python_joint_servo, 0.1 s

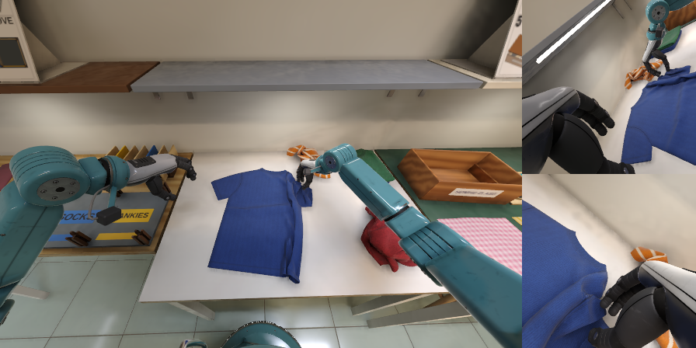R joints 51 24 -40 77 38 -67 24, 612 -174 818, -11 14 -99, 99 15 -9, 29, tips 15 25 124, 21 69 125, 4 69 125. L joints 28 46 -10 135 57 -77 10, 453 200 995, 21 -15 -96, -78 57 -26, 52, tips 15 -13 125, 21 -81 125, 4 -80 125. Torso joints 284. Base. Head -1 46. Camera 158 -1 1340, 70 -1 -72, -2 -100 0
right.servo_j([0.890, 0.426, -0.692, 1.349, 0.664, -1.173, 0.421])
right.gripper.move(0.029)
right.move_thumb(0.015, 0.025, 0.124)
right.move_index(0.021, 0.069, 0.125)
right.move_middle(0.004, 0.069, 0.125)
left.servo_j([0.497, 0.810, -0.175, 2.357, 0.994, -1.336, 0.180])
left.gripper.move(0.052)
left.move_thumb(0.015, -0.013, 0.125)
left.move_index(0.021, -0.081, 0.125)
left.move_middle(0.004, -0.080, 0.125)
torso.move(0.284)
base.move(0.000, 0.000, 0.000)
head.move(-0.017, 0.800)

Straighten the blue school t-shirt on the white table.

right.servo_j([0.868, 0.430, -0.702, 1.381, 0.583, -1.109, 0.443])
right.gripper.move(0.031)
right.move_thumb(0.015, 0.024, 0.124)
right.move_index(0.021, 0.070, 0.125)
right.move_middle(0.004, 0.070, 0.125)
left.move_thumb(0.015, -0.013, 0.124)
left.move_middle(0.004, -0.081, 0.125)
base.move(0.000, 0.000, -0.001)
